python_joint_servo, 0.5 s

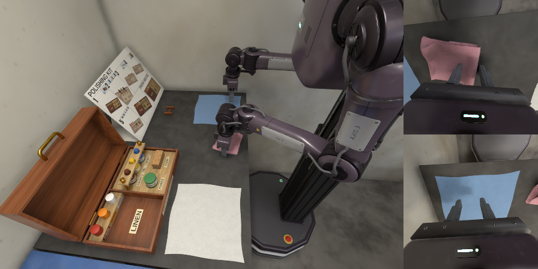R joints -27 -4 8 119 0 -92 -13, 310 -265 892, 0 0 -100, -8 100 0, 43. L joints -14 3 -36 99 25 -83 3, 314 31 834, -1 -6 -100, 14 99 -6, 40. Torso joints 886. Base. Camera 295 560 1508, 15 -66 -74, -99 -16 -5
right.servo_j([-0.468, -0.073, 0.148, 2.075, -0.008, -1.599, -0.232])
right.gripper.move(0.043)
left.servo_j([-0.242, 0.049, -0.632, 1.722, 0.441, -1.454, 0.047])
left.gripper.move(0.040)
torso.move(0.886)
base.move(0.000, 0.000, 0.000)

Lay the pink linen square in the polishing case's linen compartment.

right.servo_j([-0.466, -0.073, 0.149, 2.075, -0.008, -1.600, -0.233])
left.servo_j([-0.233, 0.047, -0.646, 1.709, 0.444, -1.452, 0.053])
left.gripper.move(0.025)
